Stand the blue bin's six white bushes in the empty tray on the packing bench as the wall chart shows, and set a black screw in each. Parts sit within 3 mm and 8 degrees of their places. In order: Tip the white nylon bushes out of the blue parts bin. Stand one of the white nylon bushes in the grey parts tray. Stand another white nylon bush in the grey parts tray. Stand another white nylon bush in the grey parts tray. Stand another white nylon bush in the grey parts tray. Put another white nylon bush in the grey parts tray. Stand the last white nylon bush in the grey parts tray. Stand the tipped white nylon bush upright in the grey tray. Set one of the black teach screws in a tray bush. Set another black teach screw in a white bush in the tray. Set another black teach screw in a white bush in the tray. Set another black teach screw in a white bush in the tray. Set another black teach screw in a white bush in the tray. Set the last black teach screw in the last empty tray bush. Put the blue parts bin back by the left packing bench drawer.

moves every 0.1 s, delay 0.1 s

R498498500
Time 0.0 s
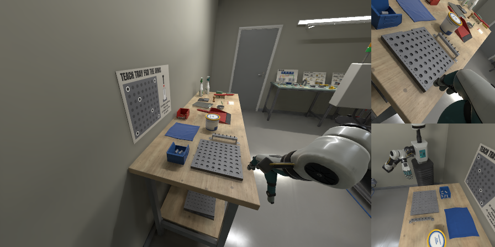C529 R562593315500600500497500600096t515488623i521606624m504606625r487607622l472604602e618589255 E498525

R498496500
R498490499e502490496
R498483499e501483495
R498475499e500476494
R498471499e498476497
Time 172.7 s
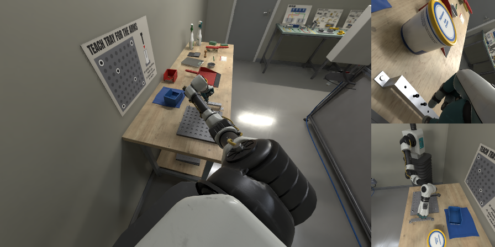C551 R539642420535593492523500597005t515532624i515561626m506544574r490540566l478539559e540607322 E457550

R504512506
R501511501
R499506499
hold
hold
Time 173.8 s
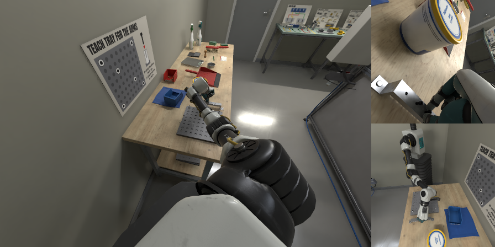C551 R541647423533594492525500597000t515536625i516556627m506544574r490540566l478539559e537605324 E457550

Rt501504499i501494498m500500499r500500498l501500499
Rm500500497r500500497l501500498
Rt501504498
Rm500500497r500501498l500500498
hold
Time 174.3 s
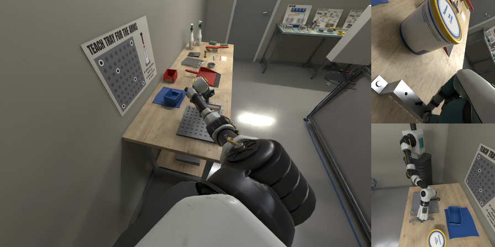C551 R541647423533594492525500597000t515537624i516555626m506544571r490540563l479539557e537605324 E457550

hold
R500495498
R500493497
R500489498
R500488497
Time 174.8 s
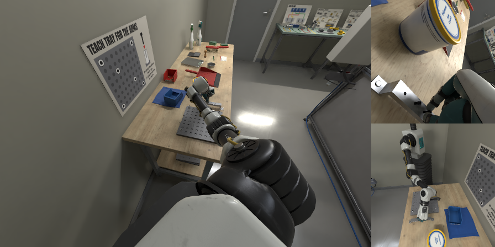C551 R541646422533594492525500597000t515537624i516555626m506544570r490541563l479539556e537605324 E457550

R500485493
R500485486501501498500
R501486475502501497500
R501489463502501496500
R502490451503501495500
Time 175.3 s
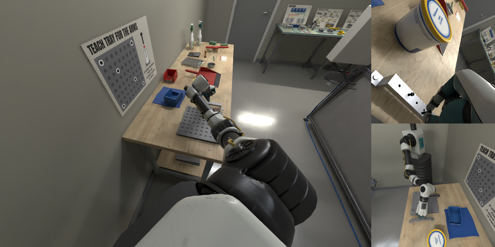C551 R541640414536593494525497597000t515537624i516555626m506544570r490541563l479539556e546609319 E457550

R501491443503501495500
R502491436504501495500
R501493431504501496500
R502496429504502497500
R502501430503502498500
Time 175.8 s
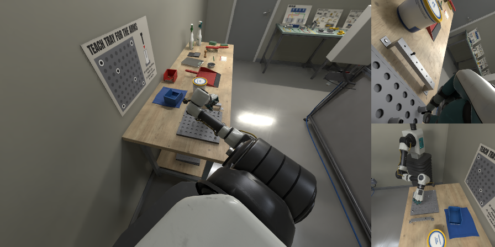C551 R542637388543590500526488596000t515537624i516555626m506544570r490541563l479539556e563613306 E457550

R502504435502502499500
R501506440501501500500
R501506447501502501500
R500506454501502502500
R500505462501502502500
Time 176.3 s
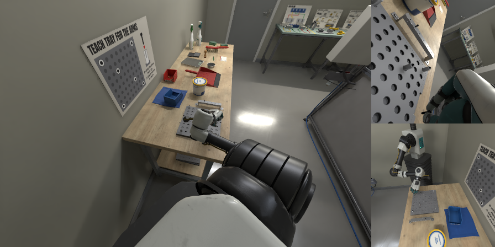C551 R543640358542590503529484594000t515537624i516555626m506544570r490541563l479539556e579614286 E457550

R500504468500502502500
R500505476
R499506484500501501500
R498504492
R498501497
